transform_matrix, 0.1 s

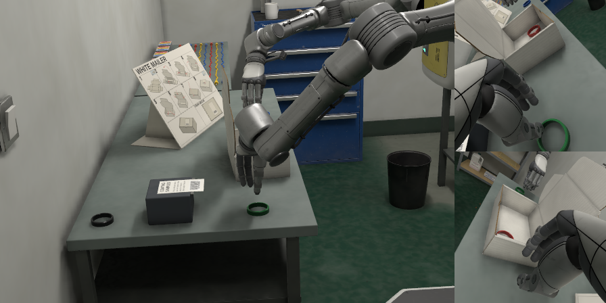R 615 -226 997, 4 17 -98, 26 95 17, 28, tips 15 29 134, 25 72 135, 7 73 135, -12 73 131. L 646 270 944, 1 -4 -100, -15 99 -4, 27, tips 15 -29 134, 25 -72 136, 6 -73 135, -12 -73 132. Base. Camera 686 1708 1580, 2 -94 -35, -100 1 -6
right matrix: -0.966 0.256 0.040 0.615 0.259 0.951 0.169 -0.226 0.005 0.173 -0.985 0.997; gripper: 0.028; thumb: 0.015 0.029 0.134; index: 0.025 0.072 0.135; middle: 0.007 0.073 0.135; ring: -0.012 0.073 0.131
left matrix: -0.988 -0.153 0.008 0.646 -0.153 0.987 -0.042 0.270 -0.002 -0.043 -0.999 0.944; gripper: 0.027; thumb: 0.015 -0.029 0.134; index: 0.025 -0.072 0.136; middle: 0.006 -0.073 0.135; ring: -0.012 -0.073 0.132
base: 0.000 0.000 0.000

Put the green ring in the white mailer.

right matrix: -0.966 0.256 0.039 0.616 0.259 0.951 0.169 -0.226 0.006 0.173 -0.985 0.997; thumb: 0.015 0.030 0.134
left matrix: -0.988 -0.153 0.008 0.646 -0.153 0.987 -0.042 0.271 -0.001 -0.043 -0.999 0.935; gripper: 0.025; thumb: 0.015 -0.031 0.134; index: 0.025 -0.069 0.136; middle: 0.006 -0.072 0.135; ring: -0.012 -0.070 0.132
